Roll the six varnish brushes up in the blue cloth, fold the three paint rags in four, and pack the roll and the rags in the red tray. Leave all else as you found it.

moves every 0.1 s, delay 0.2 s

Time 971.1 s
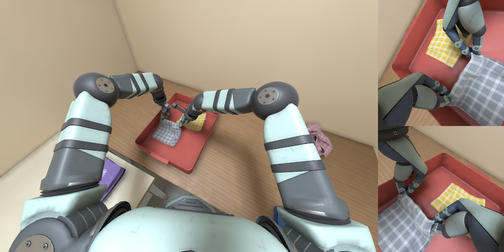C555 R490642350448581472526546585000t512530605i520541605m507542605r492536547e549551301 L464642363468586459448448432000t514469606i521457606m508456606r492464547e443551310 E505555

R502508502 L501507501
R502507501 L501507501
R502506501 L501507501
R501506501 L501506501
R501506500 L501505500
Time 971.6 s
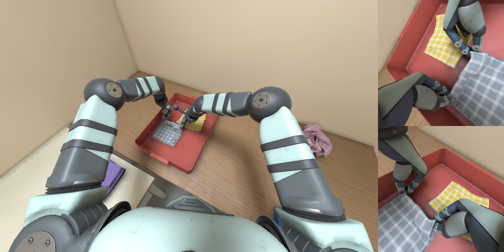C555 R490647352448581472526546585000t512530605i520541605m507542604r492536547e549555301 L465647365468585459448448432000t514469606i521457606m508456606r492464547e445556311 E505555

L501503500
hold
hold
R501499499
hold
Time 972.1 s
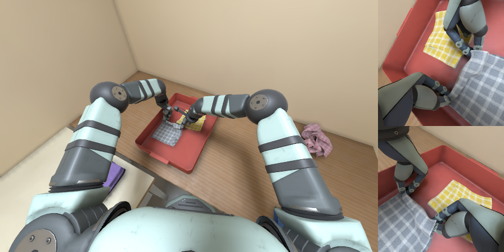C555 R491650352448581472526546585000t512530605i520541605m507542604r492536547e548557302 L465650366468585459448448432000t514469606i521457606m508456606r492464547e447558312 E505555

hold
L500499498
R502499498
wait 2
L500499498
hold
Rt503519492i497490496m498494497r500500501 Lt501479491i497509496m497508495r500500501
Rt502506497i500502500m499504500r500499504 Lt500493496i499498499m498498498r500501504
Rt501491500i501518502m500516501 Lt499509499i499486500m499487499r500502506
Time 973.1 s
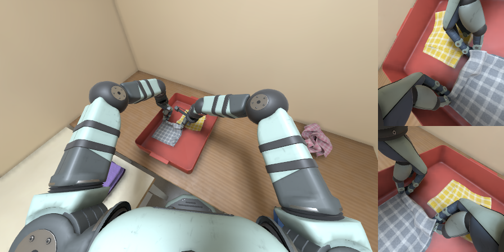C555 R491650352448581472526546585000t512530605i520541605m507542605r492536547e548557302 L465650365468586459448448432000t514469606i521457606m508456606r492464547e446558312 E505555

Rt501486500i500521501m500520501r500498506 Lt499516499i500484500m499483500r500501505
Rt501484500i499520499m499519500r500498506 Lt499518500i500482499m499485500r500501505
Rt500491500i499510498m499510500r500499504 Lt500510500i499490499m499492500
R500500499500500501500i499504498m500503500r500500502 Li499496500m500498500
Rm500499500
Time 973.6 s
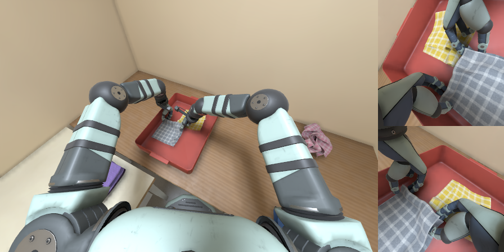C555 R491650352448581472526546585028t513519605i521558607m506560605r492534553e548557302 L465650366468586459448448432028t512481604i521441605m505440605r492466553e446558312 E505555

R501499499
hold
hold
hold
R501499500 L501498499499500501500
hold
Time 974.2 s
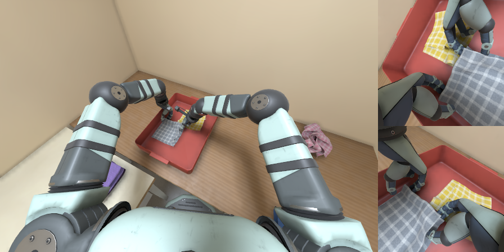C555 R491650352447580472526546585035t513515605i520562605m505563605r492534555e549557302 L465650365468586459448448432035t513485604i520437605m505437605r492466555e446558312 E505555

R501499500 L501499500500500500500
R501498500 L500498500
R500498500 L500498500
R501497501 L501497500
R502497501 L502497500
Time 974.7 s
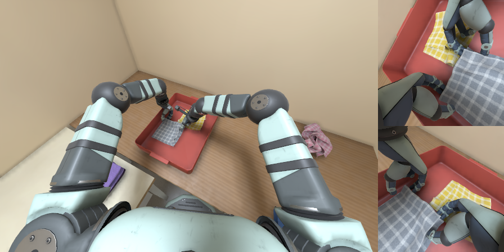C555 R491649353447580472526546585035t513515605i520562605m505563605r492534555e549557302 L465649366467585459449447432035t513485604i520437605m505437605r492466555e447559312 E505555

R502497502 L502497501
R502497502 L501497501
R502497502 L501497501
R502495502501500500500 L502495501501500500500
R502493502503500499500 L503493502502500499500
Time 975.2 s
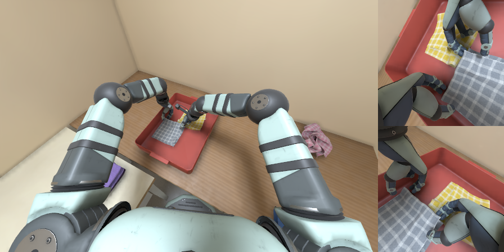C555 R492648354447580472526546585035t513515605i520562605m505563605r492534555e549557302 L466648367467585459449447432035t513485604i520437605m505437605r492466555e449559312 E505555

R503492503503500498500 L503491503503500499500
R503490503503500498500 L502490503503500499500
R502488503504500498500 L502488502504500498500
R502487501505500498500 L501487500505500497500
R501485498505500498500 L500485499506500497500e486491498
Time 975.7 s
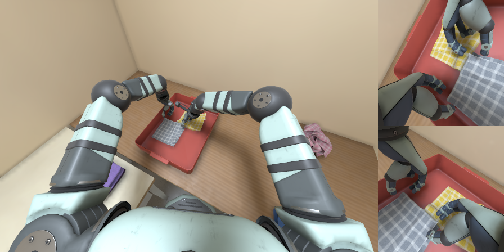C555 R493644357450583476527541587035t513515605i520562605m505563605r492534555e548554301 L467644370469587463448451430035t513485604i520437605m505437605r492466555e448557312 E505555

R500482498507500497500 L500482498507500497500e479489495
R499481497509500496500 L499480496508500496500e478485494
R499479496509500495500 L499478496509500496500
R499477495508500496500 L500477495508500496500
R499477495507500496500 L500476494507500496500
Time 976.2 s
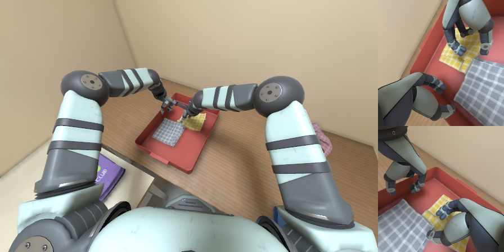C555 R493636357455588487529528591035t513515605i520562605m505563605r492534555e548546299 L467635370475593475445464424035t513485604i520437605m505437605r492466555e438549309 E505555

R499477495507500496500e497487493 L499476495507500496500
R499477495507500497500 L498477495507500496500
R499483496505500498500 L499483495505500497500
R500491497 L500491497
hold
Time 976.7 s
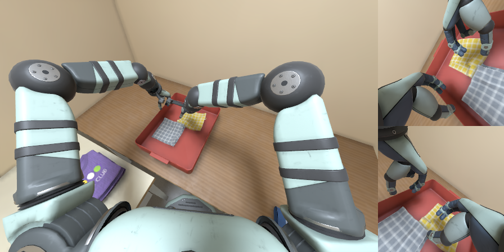C555 R493623356461592500531513594035t513515605i520562605m505563605r492534555e546536294 L466623368482598488443480421035t513485604i520437605m505437605r492466555e427540303 E505555

hold
hold
hold
hold
B500495497
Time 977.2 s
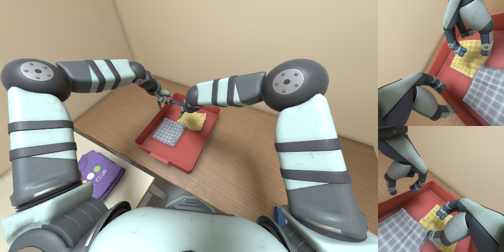C555 R492622355462592500531512594035t513515605i520562605m505563605r492534555e546535293 L466622368483598488443480420035t513485604i520437605m505437605r492466555e425538301 E505555

B499486493
B497476488
B496467482
B496459477
R502499498 B495452474
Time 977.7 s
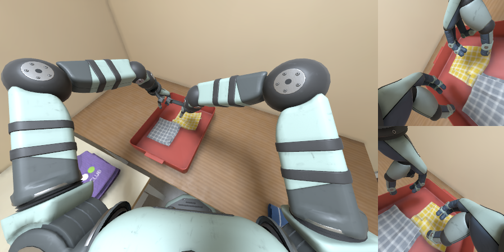C555 R494622355462592500531512594035t513515605i520562605m505563605r492534555e546534294 L467622368483598488443480420035t513485604i520437605m505437605r492466555e425538301 E505555

B494445471
B493440468
B492437466
B492434465
B492433464
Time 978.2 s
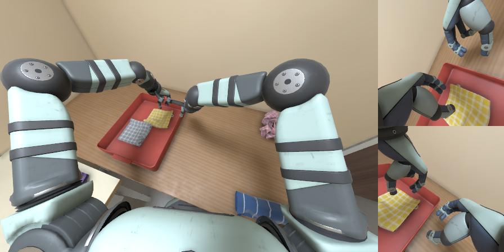C555 R493622355462592500531513594035t513515605i520562605m505563605r492534555e542534294 L467622368483598488443480420035t513485604i520437605m505437605r492466555e421538301 E505555

B492433464
B492436465
B493439467
B493443469
B494449473
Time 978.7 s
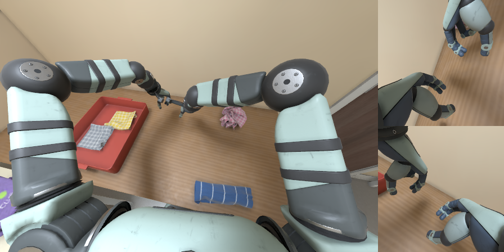C555 R492622355461592500531513594035t513515605i520562605m505563605r492534555e541534295 L466622368482598488443480420035t513485604i520437605m505437605r492466555e420538301 E505555

B495456476
B496464480
B497473485
B498482491
B500491496
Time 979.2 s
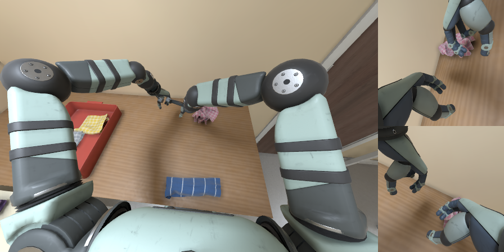C555 R492622355461592500530513594035t513515605i520562605m505563605r492534555e543535294 L466622368482598488443480420035t513485604i520437605m505437605r492466555e422538302 E505555

hold
hold
hold
hold
L503498498
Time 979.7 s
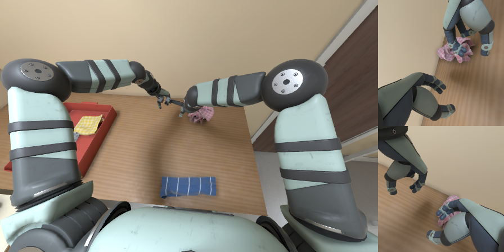C555 R492622355462592500531513594035t513515605i520562605m505563605r492534555e546535293 L466622368483598488443480420035t513485604i520437605m505437605r492466555e426538301 E505555

hold
hold
hold
R509500500500499498500 L504500498501499499500
R518501501500499496500 L509500497502498498500
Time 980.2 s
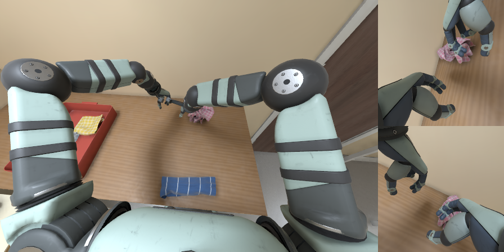C555 R492622355462592500531512594035t513515605i520562605m505563605r492534555e546535294 L466622368483598488443480420035t513485604i520437605m505437605r492466555e425538302 E505555

R522502502501499496500 L512500496502497498500
R524503502501499495500 L513500497502497498500
R525503502500499494500 L513500497502497498500
R526503502500498494500 L513500497502497498500
R527503502500498494500 L514500496502496498500
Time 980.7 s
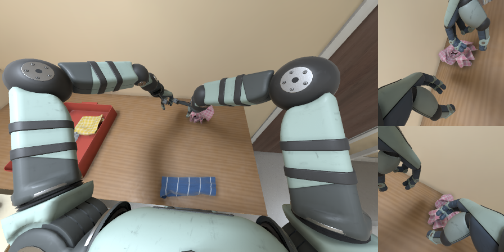C555 R502624357469595500530509595035t513515605i520562605m505563605r492534555e549534293 L471623367486599491446485417035t513485604i520437605m505437605r492466555e425539302 E505555

R529503503501498494500 L514501496502496497500
R529503503501498493500 L515501496502496497500
R528504503500498493500 L515501496503496497500
R528504503500499494500 L514501496503497497500
R528503502500499494500 L514500496502497498500
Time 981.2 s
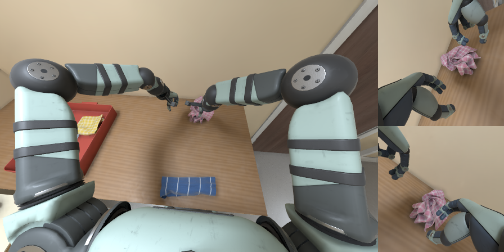C555 R518626359481598500527505596035t513515605i520562605m505563605r492534555e554532293 L479623366492599494451490413035t513485604i520437605m505437605r492466555e427539303 E505555

R528503502501498493500 L514500496502496498500
R527503503501498494500 L513501496502496497500
R525503503500499494500 L512501497502497497500
R523503502500499494500 L512501497502497498500
R521503502501499495500 L511500497502497498500
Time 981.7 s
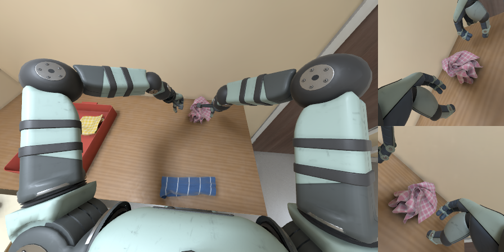C555 R533628361493600500524502597035t513515605i520562605m505563605r492534555e558532292 L486624365497600497457496410035t513485604i520437605m505437605r492466555e430540304 E505555

R519502501501499496500 L509500497502498498500
R511501500500499498500 L505500498
hold
R500499499
hold
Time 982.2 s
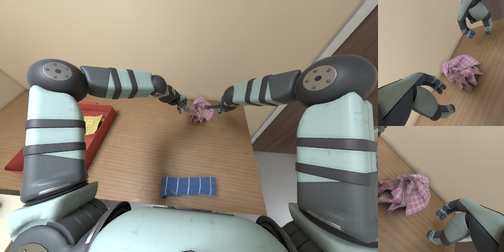C555 R542630362500600500523500597035t513515605i520562605m505563605r492534555e560532292 L491625364500600500460500408035t513485604i520437605m505437605r492466555e432540305 E505555

hold
hold
R496505505500503500500t500504500i500498500m500497500
R493510512500506500500t500504499i500499500m500499500
R491513515501507499500t501511498i500496500m500496499r500500498
R490514515501507499500t500501500i500499500m500499500r499500500
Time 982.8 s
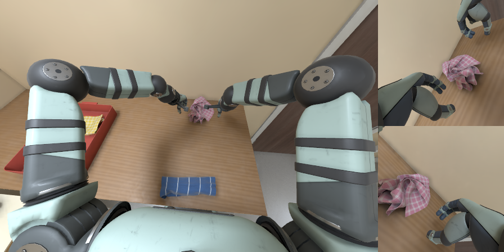C555 R542630363500600500525500597033t513516605i520562605m505562605r492534555e559534294 L491625364500600500460500408035t513485604i520437605m505437605r492466555e432540305 E505555

R490515514501508500500t500504500i500498500m500497500r499500500
R492514512501509500500t499496501i500500501m500500501r500500501
R492514510501509500500
R493515508501509500500
R494514505500507500500
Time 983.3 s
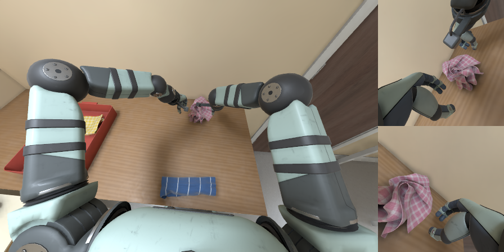C555 R537639371500600501539499592024t513522604i520559605m505559605r491534555e549545299 L491625364500600500460500408035t513485604i520437605m505437605r492466555e432540304 E505555

R495513503500505500500i500500499
R495512502500504499500
R496511501501503500500
R497509500501503500500
R499508499500503500500
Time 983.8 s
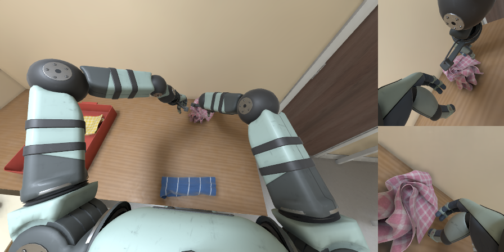C555 R533647375501600501550499587028t512519605i520559605m505559605r492534555e541557301 L491625364500600500460500408035t513485604i520437605m505437605r492466555e432540304 E505555

R499505499
hold
hold
hold
R501501498
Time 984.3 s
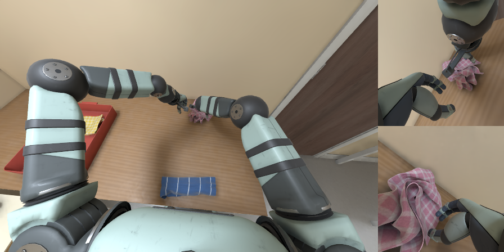C555 R532650375501600501553499585028t512519605i520559605m505559605r492534555e539561301 L491625364500600500460500408035t513485604i520437605m505437605r492466555e432540304 E505555

R501504498
R501506499
R500505499
R500505498
R500504498
R500502498
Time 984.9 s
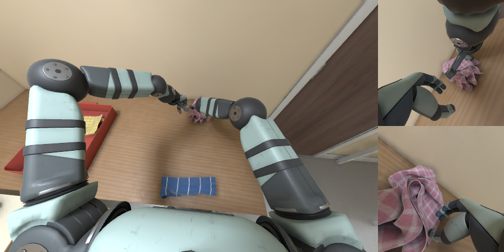C555 R532653375501600501553499585028t512519605i520559605m505559605r492534555e539563302 L491625364500600500460500408035t513485604i520437605m505437605r492466555e432540304 E505555

hold
R501500499
hold
hold
hold
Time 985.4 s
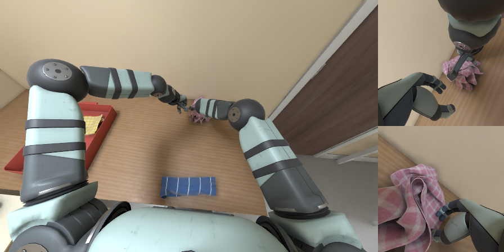C555 R532654375501600501553499585028t512519605i520559605m505559605r492534555e539564302 L491625364500600500460500408035t513485604i520437605m505437605r492466555e432540305 E505555

hold
R501500498
R501501498
R501502499
R500503499
hold
R501503498t501501500
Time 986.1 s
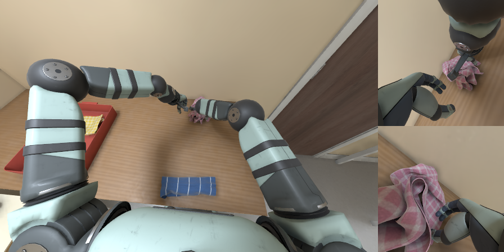C555 R532655376501600501553498585029t512518605i520559605m505559605r492534555e539565302 L491625364500600500460500408035t513485604i520437605m505437605r492466555e432540305 E505555

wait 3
Rt502501500
R501503498499500501500m501501499
R501502498498500502500
hold
R500502499
Rt501501500m500500501
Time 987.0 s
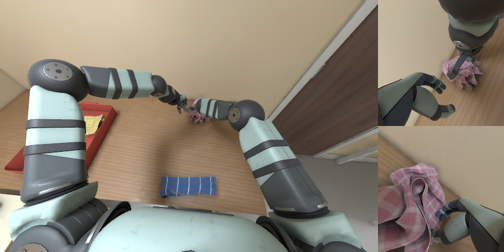C555 R532655376499600500553501585028t512519604i520559605m506560605r492534555e539565302 L491625364500600500460500408035t513485604i520437605m505437605r492466555e433540305 E505555

hold
Ri501501501m499500501
hold
hold
Rm500501501
R500503498500500500500
Ri500501500
R500503497500500499500
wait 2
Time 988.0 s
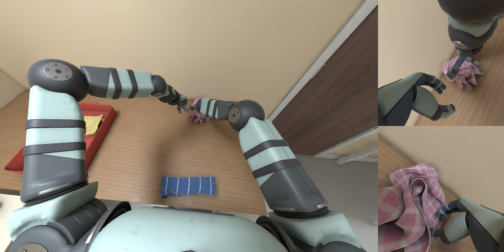C555 R532655376500600500553500585027t513519604i520559606m505559605r492534555e539565302 L491625364500600500460500408035t513485604i520437605m505437605r492466555e432540305 E505555

Rt500501500i500498500m500499500
Rt499504500i500494500m500495500 L501499499
hold
R501504498t500504500i500494500m500495500
Rt500504500i500494500m500495500
Rt500504500i500494500m500495500
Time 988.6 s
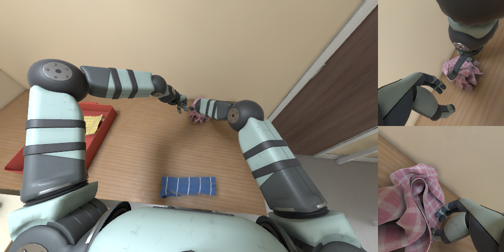C555 R532655376500600500553499585022t513521604i520556606m505556605r492534555e539565302 L491625364500600500460500408035t513485604i520437605m505437605r492466555e433540305 E505555

Rt500505500i500494500m500495500
R500503497t500505500i500493500m500495500
Rt500505500i500493500m500495500
Rt500505500i500493499m500495500
Rt500505500i499493498m500495500
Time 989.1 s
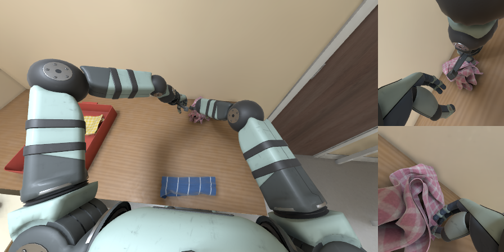C555 R532655376500600501553499585010t512526605i520548606m505549605r492534555e539565302 L491625364500600500460500408035t513485604i520437605m505437605r492466555e433540305 E505555

R501504498t500506500m500495500
Rt500506500m500495500
R501503498t501503499i499498499m500498499
Rt501511496i498494498m499495497r500500499
Rt502519493i497491496m499492495r500500497
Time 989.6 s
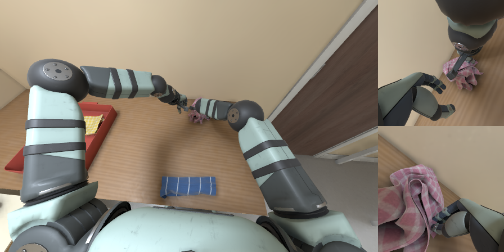C555 R532655376500600500553499585000t512530606i520541605m505542606r492534555e539566302 L491625364500600500460500408035t513485604i520437605m505437605r492466555e433540305 E505555

Rt503524490i496488495m499489494
Ri496489495
Rr500500498
Rr500500498
Rr500500498
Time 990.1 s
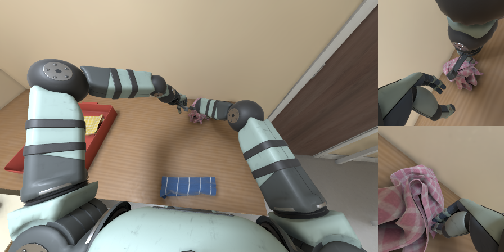C555 R532655376500600500553500585000t511531605i518540605m504541605r492534552e539565302 L491625364500600500460500408035t513485604i520437605m505437605r492466555e433540305 E505555

Rr500500498
R502504497r500500498
Rr500501498
Rr500501498
R501503498
Rr500501499
hold
R501504497r500501499
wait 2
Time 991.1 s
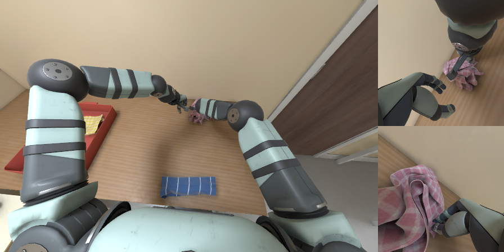C555 R532655376500600500553499585000t511531605i516540605m504541605r492536547e539566302 L491625364500600500460500408035t513485604i520437605m505437605r492466555e433540305 E505555

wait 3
R501499498
hold
R502497498
R502494497
R502492497
R502491497500500501500
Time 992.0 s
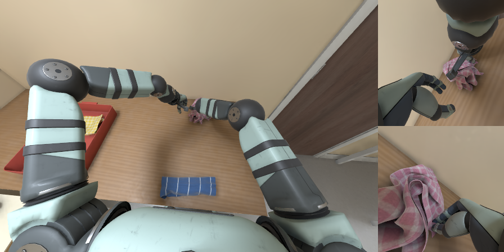C555 R532654375500600500553500585000t511531605i516540605m504541605r492536547e539565302 L491625364500600500460500408035t513485604i520437605m505437605r492466555e432540304 E505555

R502490497
R502489497
R502488496
R503487497
R504486496
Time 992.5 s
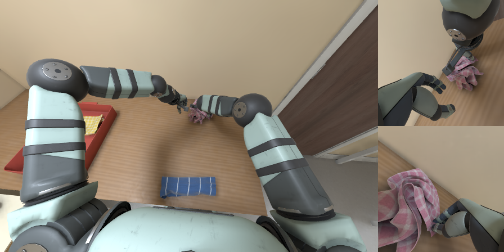C555 R533649374500600500553500585000t511531605i516540605m504541605r492536547e540560301 L491625364500600500460500408035t513485604i520437605m505437605r492466555e432540304 E505555

R505483495
R506481494
R507480493
R508479492
R508478492
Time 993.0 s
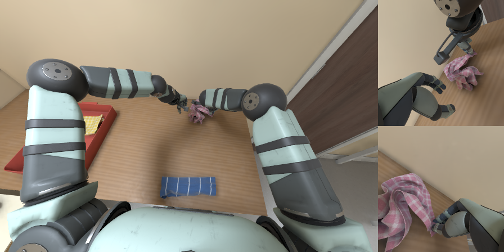C555 R535640372500600500553500585000t511531605i516540605m504541605r492536547e543551300 L491625364500600500460500408035t513485604i520437605m505437605r492466555e432540304 E505555

R508477491
R509477491
R508478492
R507478492
R506479492
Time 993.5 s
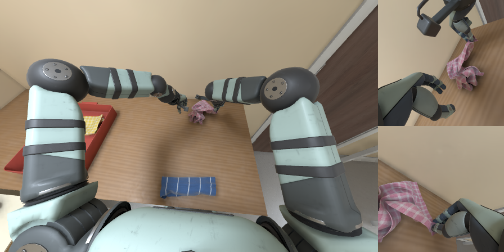C555 R539628368499600500553500585000t511531605i516540605m504541605r492536547e549540297 L491625364500600500460500408035t513485604i520437605m505437605r492466555e432540305 E505555

R506480492
R506480492
R505480492
R505481492
R505481492
